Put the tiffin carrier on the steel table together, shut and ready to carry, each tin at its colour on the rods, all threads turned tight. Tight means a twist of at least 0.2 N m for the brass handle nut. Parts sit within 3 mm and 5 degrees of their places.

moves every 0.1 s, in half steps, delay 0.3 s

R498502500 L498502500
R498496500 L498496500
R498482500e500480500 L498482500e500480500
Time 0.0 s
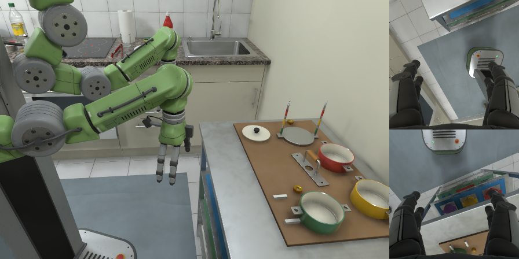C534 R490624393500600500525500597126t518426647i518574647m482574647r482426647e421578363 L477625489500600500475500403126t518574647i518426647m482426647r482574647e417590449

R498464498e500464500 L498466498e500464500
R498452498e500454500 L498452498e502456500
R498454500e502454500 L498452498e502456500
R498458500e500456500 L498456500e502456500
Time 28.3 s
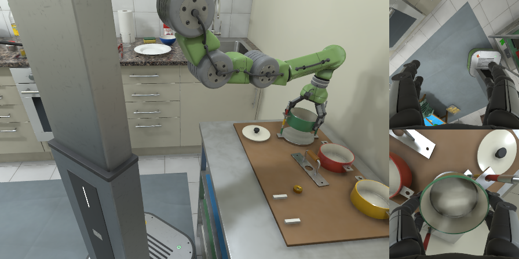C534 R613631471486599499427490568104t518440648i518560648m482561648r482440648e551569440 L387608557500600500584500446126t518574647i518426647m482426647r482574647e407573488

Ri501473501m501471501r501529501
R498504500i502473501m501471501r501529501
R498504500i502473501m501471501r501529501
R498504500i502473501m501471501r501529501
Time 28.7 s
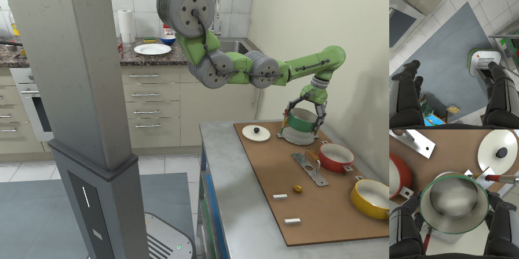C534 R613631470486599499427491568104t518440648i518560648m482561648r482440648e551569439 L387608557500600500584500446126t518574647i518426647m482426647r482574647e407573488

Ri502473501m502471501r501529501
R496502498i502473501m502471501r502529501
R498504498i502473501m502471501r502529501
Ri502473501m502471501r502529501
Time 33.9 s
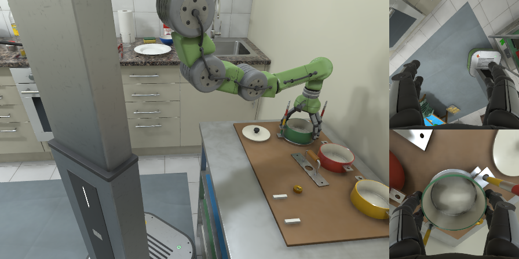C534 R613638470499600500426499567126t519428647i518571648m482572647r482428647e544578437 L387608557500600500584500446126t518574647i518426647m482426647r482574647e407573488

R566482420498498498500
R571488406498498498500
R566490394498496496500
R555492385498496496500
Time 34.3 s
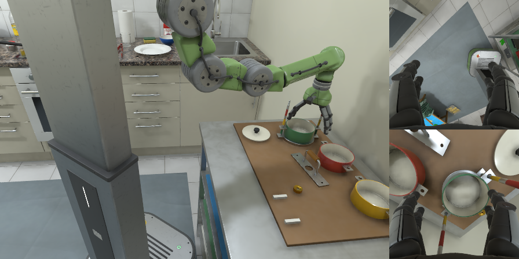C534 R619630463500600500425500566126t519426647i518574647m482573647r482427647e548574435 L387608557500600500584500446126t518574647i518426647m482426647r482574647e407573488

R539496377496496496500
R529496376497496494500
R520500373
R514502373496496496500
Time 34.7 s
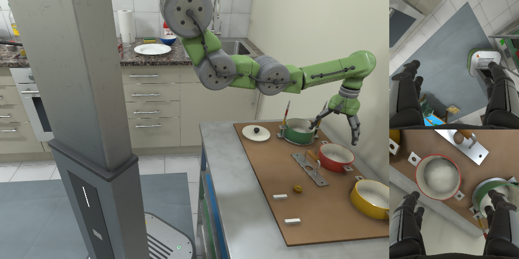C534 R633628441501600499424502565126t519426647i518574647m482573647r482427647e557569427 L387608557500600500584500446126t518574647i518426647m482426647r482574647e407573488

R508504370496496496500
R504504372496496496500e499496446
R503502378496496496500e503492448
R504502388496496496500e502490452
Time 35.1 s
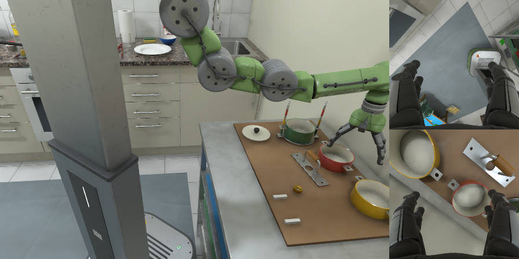C534 R639627411505600497422506562126t519426647i518574647m482573647r482427647e559568412 L387608557500600500584500446126t518574647i518426647m482426647r482574647e407573488

R502506408496498496500e504492460
R502506438
R499512468
R499514488
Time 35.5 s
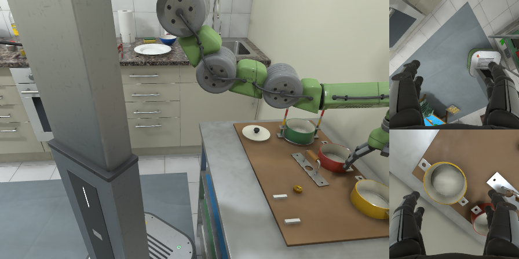C534 R640628388507600496420508560126t519426647i518574647m482573647r482427647e559567404 L387608557500600500584500446126t518574647i518426647m482426647r482574647e407573488

R500512500
R500506502
hold
hold
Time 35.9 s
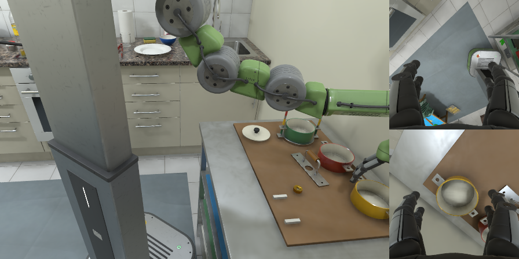C534 R640630379508600495420510560126t519426647i518574647m482573647r482427647e560566400 L387608557500600500584500446126t518574647i518426647m482426647r482574647e407573488

hold
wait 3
R503518508500502500500
R508534517498504500500
R508548517498506500500
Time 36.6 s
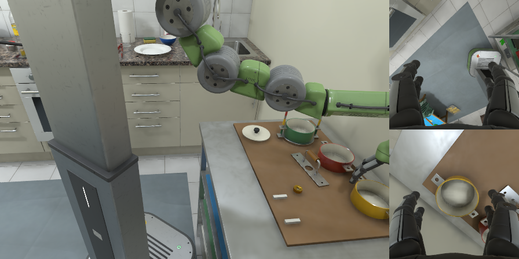C534 R640630379508600494420510560126t519426647i518574647m482573647r482427647e560567400 L387608557500600500584500446126t518574647i518426647m482426647r482574647e407573488

R507554513
R503552506
R500544502
R498530500
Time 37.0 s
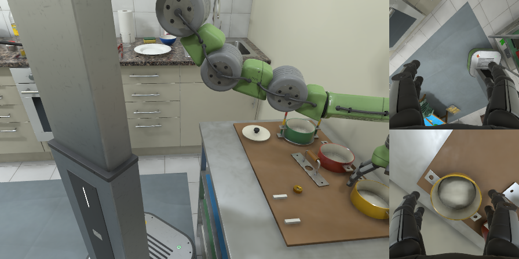C534 R642639383508599493422510562126t519426647i518574647m482573647r482427647e562568401 L387608557500600500584500446126t518574647i518426647m482426647r482574647e407573488

R498516500
R498508500
hold
hold
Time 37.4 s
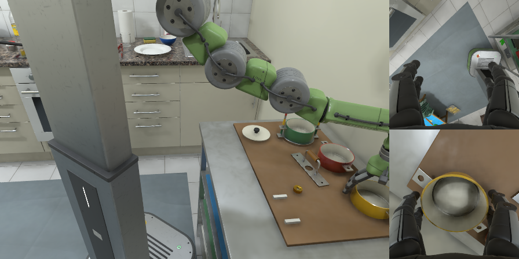C534 R642646383508599493422510562126t519426647i518574647m482573647r482427647e563569401 L387608557500600500584500446126t518574647i518426647m482426647r482574647e407573488

hold
Rt500506500i500494500m500495500r500505500
Rt500512500i500489500m500490500r500511500
Rt500512500i500488500m500489500r500511500
Rt500506500i500499500m500499500r500501500
Rt500506502i500488502m500489502r500511502
Rt500518502i500469502m500470502r500530502
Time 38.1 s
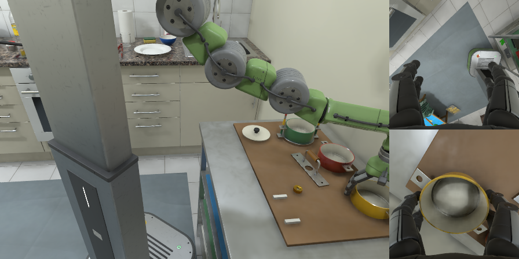C534 R642646383508599493422510562111t519436647i518564647m482564647r482436647e563569401 L387608557500600500584500446126t518574647i518426647m482426647r482574647e407573488

Rt500532501i500449497m500450497r500550497
Rt500533500i500449496m500450496r500548496
R498492500t500530500i500450496r500546497
R498474500t499528500i500452497m500453497r500543498
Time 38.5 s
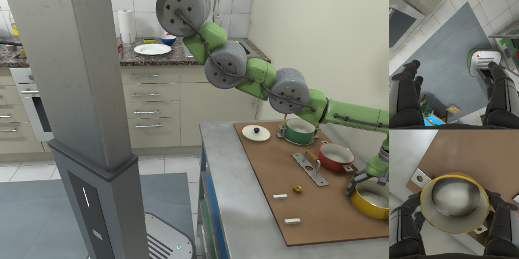C534 R642646383508599493422510562105t519440648i518561647m482561648r482441648e563569401 L387608557500600500584500446126t518574647i518426647m482426647r482574647e407573488

R500466500t499526501i500455498m500455498r500540499
R500472500t499524501i500458499m500458499r500537499
R498486500t499522502i500460500m500461500r500534500
Rt499520502i500463501m500463501r500532501
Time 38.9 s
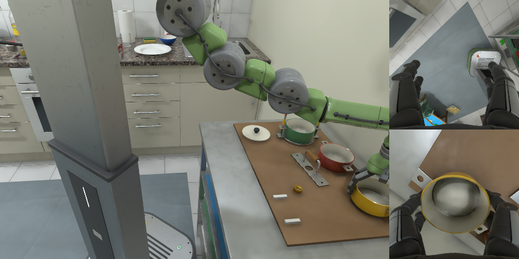C534 R642642383508599493422510562104t519441647i518562647m482561648r482442648e562569402 L387608557500600500584500446126t518574647i518426647m482426647r482574647e407573488

Rt499519502i500464501m500465501r500530501
Ri500465501m500466501r500529501
Rt499519502
R495492506500504500500
R490480517502508500500t499518502r500528501
R480466538502518500500
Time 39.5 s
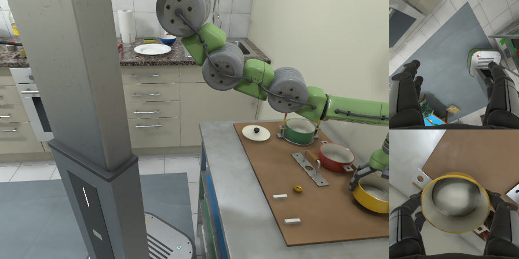C534 R642640383508599493422510562105t519440648i518562648m482562648r482441648e562568402 L387608557500600500584500446126t518574647i518426647m482426647r482574647e407573488

R468454561502530500500
R458442583502540500500
R453434596502546502500
R452432602504548502500
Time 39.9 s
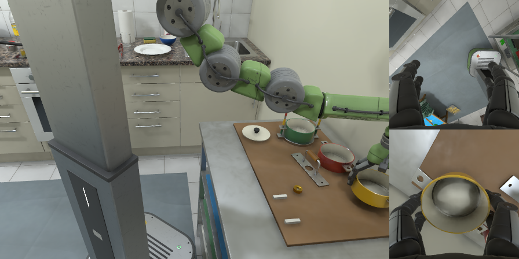C534 R639635388508600494429510569105t519440648i518562648m482562648r482441648e557571406 L387608557500600500584500446126t518574647i518426647m482426647r482574647e407573488

R454432604504552502500
R458436605504554504500
R462438609504558504500
R464440611502562504500
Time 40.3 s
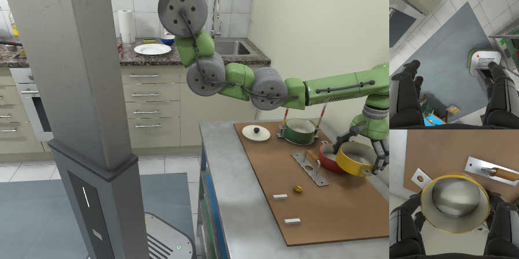C534 R631623406506600493451509587105t519440648i518562648m482562648r482441648e551573413 L387608557500600500584500446126t518574647i518426647m482426647r482574647e407573488

R465442615502564502500
R469444618500566502500
R471448618500568504500
R473456614500568504500
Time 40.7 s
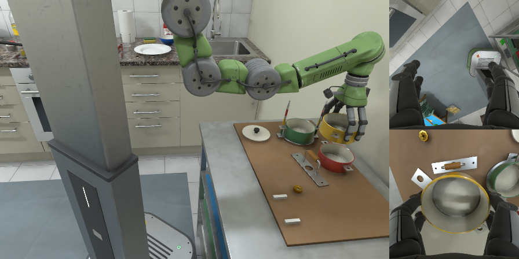C534 R622608432502600493497507600105t519440648i518562648m482562648r482441648e549568425 L387608557500600500584500446126t518574647i518426647m482426647r482574647e407573488

R476468606500564502500
R478490590500554500500
R482518569500540500500
R488544543500526502500
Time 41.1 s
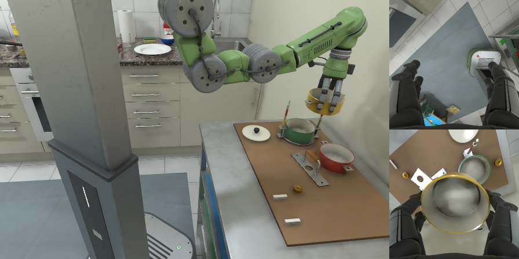C534 R616597457497600493545508589105t519440648i518562648m482562648r482441648e550558436 L387608557500600500584500446126t518574647i518426647m482426647r482574647e407573488

R494562522500514500500
R497558508500506500500
R498538502502502500500
R498516500
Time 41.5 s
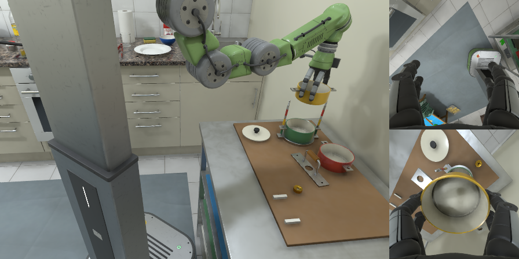C534 R613603470494600493567509574105t519440648i518562648m482562648r482441648e551564442 L387608557500600500584500446126t518574647i518426647m482426647r482574647e407573488

hold
R498500498
hold
hold
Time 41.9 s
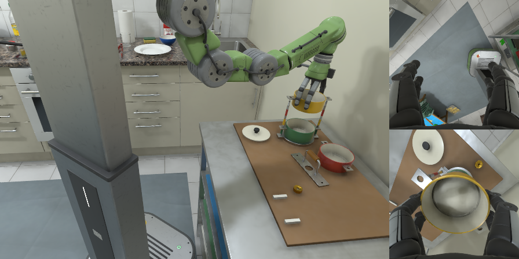C534 R613610471494600493568509573105t519440648i518562648m482562648r482441648e551568442 L387608557500600500584500446126t518574647i518426647m482426647r482574647e407573488

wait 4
R500502498498500498500
R500504498
R498504498t499519502i501465501m501466501r501529501
R498504498e498492498
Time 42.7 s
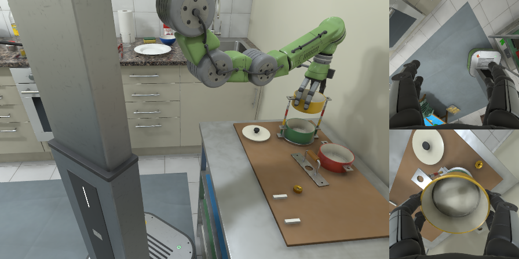C534 R613610471494600493568509573105t519440648i518562648m482562648r482441648e551568442 L387608557500600500584500446126t518574647i518426647m482426647r482574647e407573488

R498506498
R498508498
R498510498
R500510498
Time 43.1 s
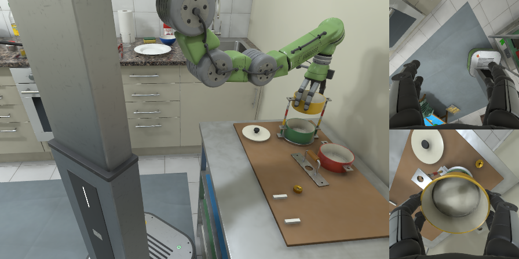C534 R613610471495600493568509573105t519440648i518562648m482562648r482441648e550569442 L387608557500600500584500446126t518574647i518426647m482426647r482574647e407572488

R500512498
R498510500
R498510500
R498512498
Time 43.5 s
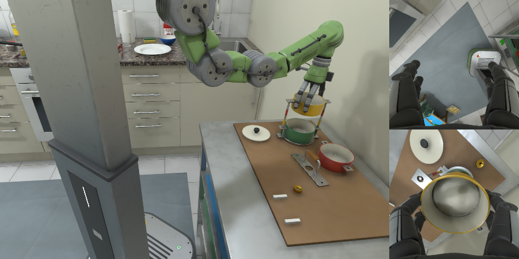C534 R614613470495600493568509573105t519440648i518562648m482562648r482441648e550569442 L387608557500600500584500446126t518574647i518426647m482426647r482574647e407572488

R498512498
R498512498
R500510500
R500512500
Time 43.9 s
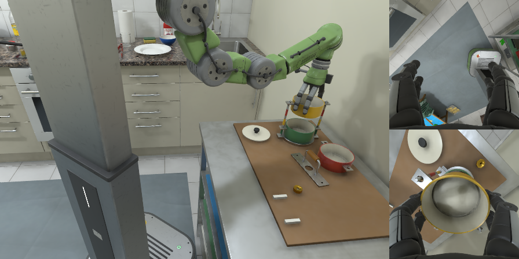C534 R613615470495600493568509573105t519440648i518562648m482562648r482441648e550571441 L387608557500600500584500446126t518574647i518426647m482426647r482574647e407572488

R498512500
R498508498
R498504498
R498502498
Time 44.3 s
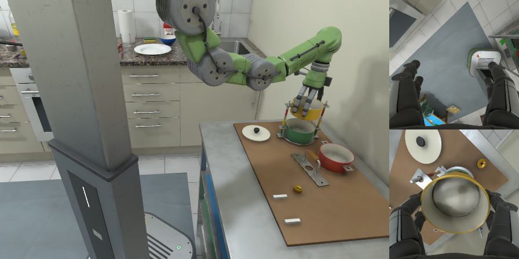C534 R614618471495600493568509573105t519440648i518562648m482562648r482441648e550572442 L387608557500600500584500446126t518574647i518426647m482426647r482574647e407572488

hold
hold
R498516498
R498534498
R500548500
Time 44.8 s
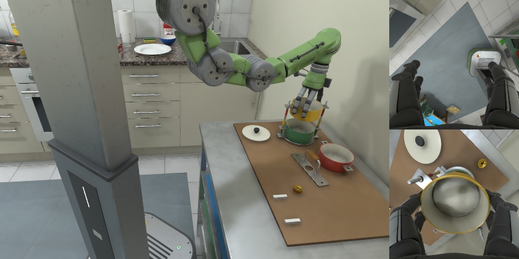C534 R613618471495600493568509573105t519440648i518562648m482562648r482441648e549573441 L387608557500600500584500446126t518574647i518426647m482426647r482574647e407572488

R500550500
R498542500
R498532498
R498520498
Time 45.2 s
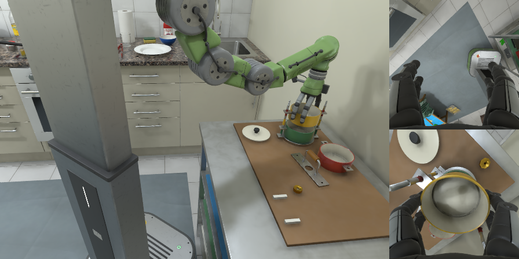C534 R614626471495600493568509573105t519440648i518562648m482562648r482441648e549576441 L387608557500600500584500446126t518574647i518426647m482426647r482574647e407572488

R498510498
hold
R500502500
hold
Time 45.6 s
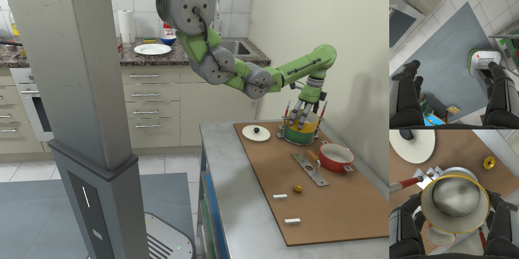C534 R613632471495600493568509573105t519440648i518562648m482562648r482441648e548579441 L387608557500600500584500446126t518574647i518426647m482426647r482574647e407572488

R498500498
Ri501465501m501466501r501529501
Ri501465501m501466501r501529501
Ri501465501m501466501r501529501
Ri501465501m501466501r501529501
Rt499514502i501473502m501474502r501522502
Rt500505501i500491502m500491502r500507502
Rt500499500i500501500m500501500r500499500
Rt500499500i500501500m500501500r500499500
Rt500498500i500501500m500501500r500498500
Rt500498500i500501500m500502500r500498500
R500498498t500493500i500505500m500506500r500494500
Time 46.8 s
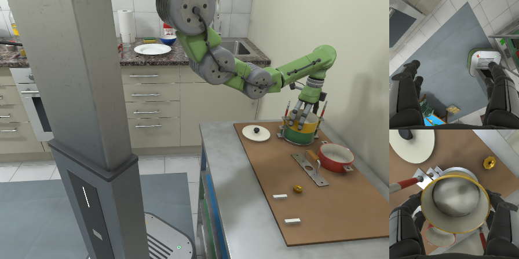C534 R613632471495600493568509573111t519438647i518565647m482565648r482439648e548579441 L387608557500600500584500446126t518574647i518426647m482426647r482574647e407572488

R500478498t500490500i500508500m500508500r500490500
R502454498t500491499m500506499r500490499
R517442494m500503499
R533444487500502500500i500501500
R554450481502504498500
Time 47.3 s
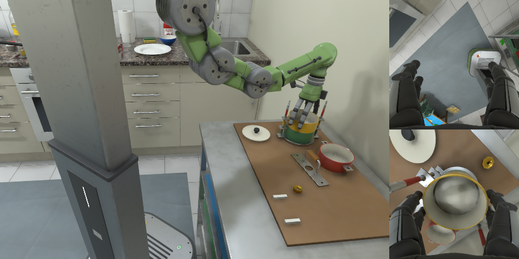C534 R614629470495600493568509573126t519429647i518571647m482572648r482430648e548579441 L387608557500600500584500446126t518574647i518426647m482426647r482574647e407572488

R567462470504504498500r500499499
R563476450504506496500m500501500
R547492426505506494500
R527508400505508494500
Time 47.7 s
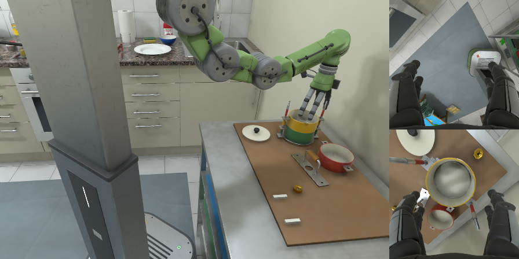C534 R622617468496600494569507572126t519426646i518573647m482573647r482427647e554571441 L387608557500600500584500446126t518574647i518426647m482426647r482574647e407572488

R511520384505508494500
R502532394504506496500
R500540416502504496500
R499550446500504498500
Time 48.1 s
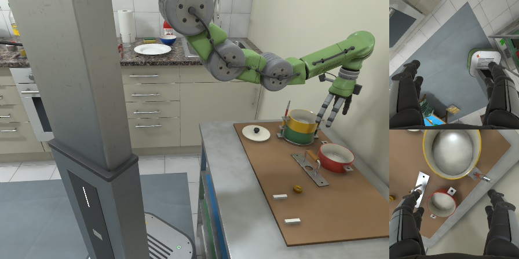C534 R631617447499600498574502568126t519426646i518573647m482574647r482426646e559571430 L387608557500600500584500446126t518574647i518426647m482426647r482574647e407572488

R499556472
R499542490500500498500
R498526498500500498500
hold
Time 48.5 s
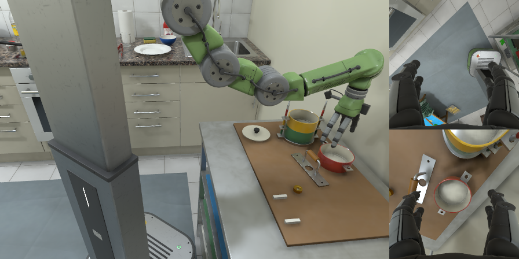C534 R631626435500600499575501566126t519426646i518573647m482574647r482426646e557576424 L387608557500600500584500446126t518574647i518426647m482426647r482574647e407572488

hold
hold
hold
hold
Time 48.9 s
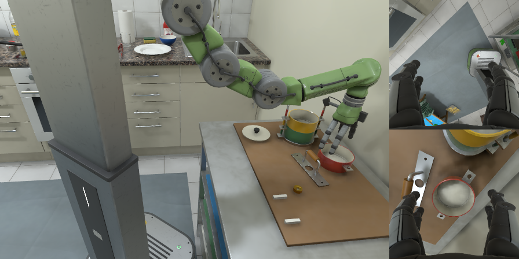C534 R631630434501600499575500566126t519426646i518573647m482574647r482426646e556578423 L387608557500600500584500446126t518574647i518426647m482426647r482574647e407572488

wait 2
R505518488502500500500
R512534479
R512548479502498500500
R507554487500498500500
R503554494
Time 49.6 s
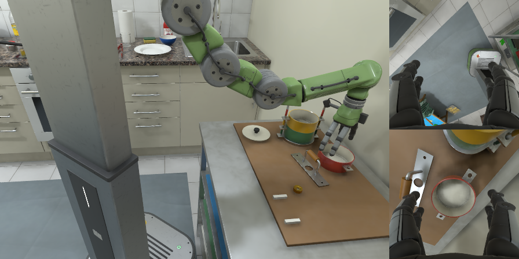C534 R632633433500600500575500566126t519426646i518573647m482574647r482426646e556578423 L387608557500600500584500446126t518574647i518426647m482426647r482574647e407572488

R500544498
R498528500
R496518500
R498508500
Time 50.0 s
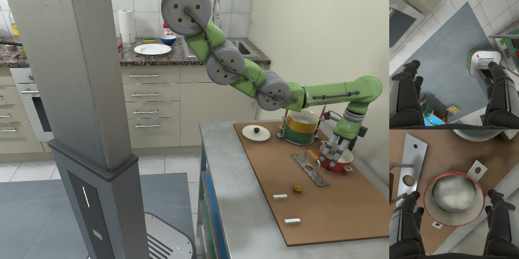C534 R634643431500600500575500566126t519426646i518573647m482574647r482426646e558578422 L387608557500600500584500446126t518574647i518426647m482426647r482574647e407572488

hold
R500500498
hold
Rt500504500i500498500m500497500r500503500
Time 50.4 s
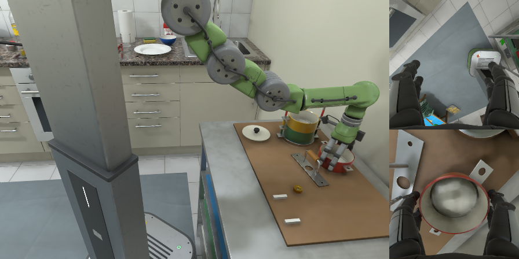C534 R634646431500600500575500566126t519426646i518573647m482574647r482426646e557579422 L387608557500600500584500446126t518574647i518426647m482426647r482574647e407572488

Rt500509500i500492500m500491500r500509500
Rt500512500i500489499m500488499r500512500
Rt500510500i500490499m500489499r500510500
Rt500502501i500496501m500496501r500505501
Rt500512502i500480503m500480503r500521502
Rt500526502i500461501m500460501r500540500
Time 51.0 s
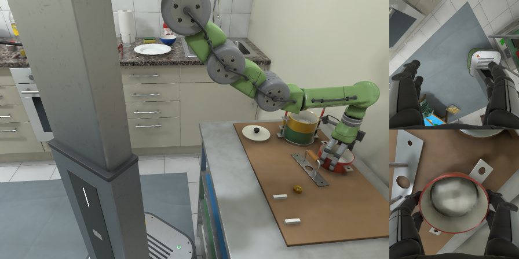C534 R634646431500600500575500566109t519438647i518563647m482562646r482438647e557579422 L387608557500600500584500446126t518574647i518426647m482426647r482574647e407572488

Rt500534500i500450497m500450497r500551496
R498500500t499531500i500453497m500453497r500547496
R498484500t499527501i500458499m500458499r500542498
R500468500t499523501i500462500m500462500r500538499
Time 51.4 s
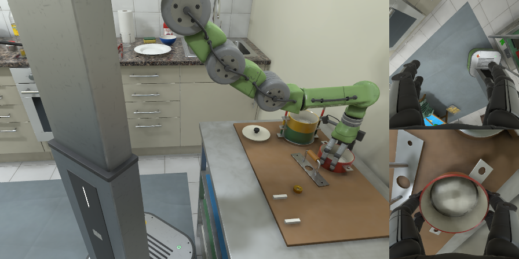C534 R634646431500600500575500566104t519440648i518560648m482560648r482441648e557579422 L387608557500600500584500446126t518574647i518426647m482426647r482574647e407572488

R500468500t499520501i500467501m500466501r500533500
R498478498t499518501i500470501m500470501r500530500
Rt499516502i500473502m500472502r500527501
Rt500515501i500474502m500474502r500526501
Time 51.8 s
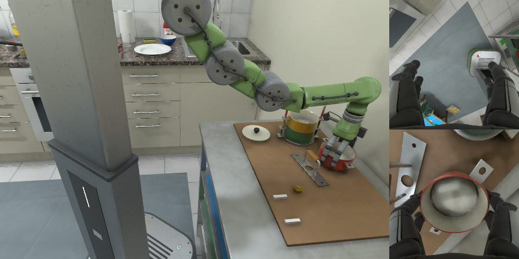C534 R634641431500600500575500566104t519440648i518561648m482560648r482441648e557579422 L387608557500600500584500446126t518574647i518426647m482426647r482574647e407572488

Rt500514501i500476502m500475502r500524501
hold
R498496500t499513502m500476502r500523502
R496476502500498500500i500477502
R493450505500494500500r500522502
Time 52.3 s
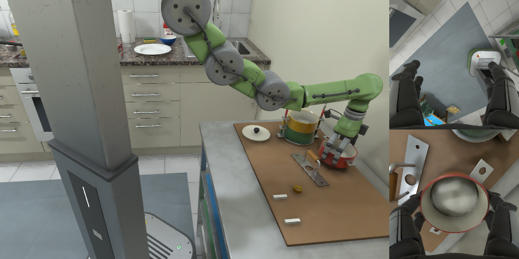C534 R634640431500600500575500566105t519440648i518561648m482561648r482441648e557579422 L387608557500600500584500446126t518574647i518426647m482426647r482574647e407572488

R484424519500480500500t500514502i500476502r500524502
R473406536500462500500t500516502i500474502m500474502r500526501
R461402551502446500500i500473502m500473502
R454406562502436500500r500527501
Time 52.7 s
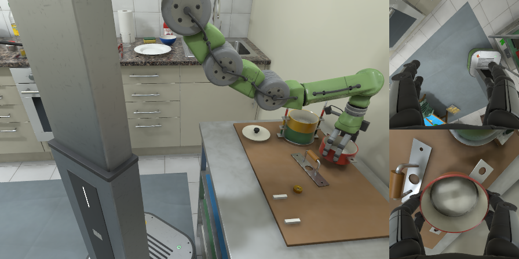C534 R633633432500600500572500569105t519440648i518561648m482561648r482441648e556578422 L387608557500600500584500446126t518574647i518426647m482426647r482574647e407572488

R452414568500432502500i500472502
R452420568500430502500t499517501m500472501
R456434566500428502500
R460452565500428500500
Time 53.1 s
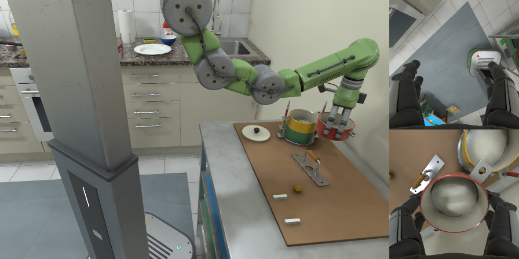C534 R626615441501600501545499589105t519440648i518561648m482561648r482441648e553575426 L387608557500600500584500446126t518574647i518426647m482426647r482574647e407572488

R468478561500432500500
R479502556500436502500
R487524551500440502500
R492536547502444500500
